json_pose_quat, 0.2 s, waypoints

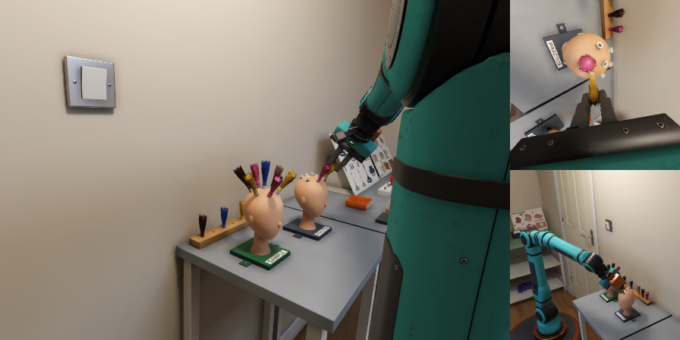R 635 -316 213, 62 5 -79, 66 52 55, 17. Camera -80 214 368, 91 -35 -21, -35 -94 5
{"arm": {"position": [0.635, -0.316, 0.213], "rotation": [0.272, 0.455, 0.828, 0.181], "gripper": 0.017}}

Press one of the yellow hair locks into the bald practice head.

{"arm": {"position": [0.635, -0.315, 0.214], "rotation": [0.272, 0.456, 0.828, 0.181], "gripper": 0.040}}
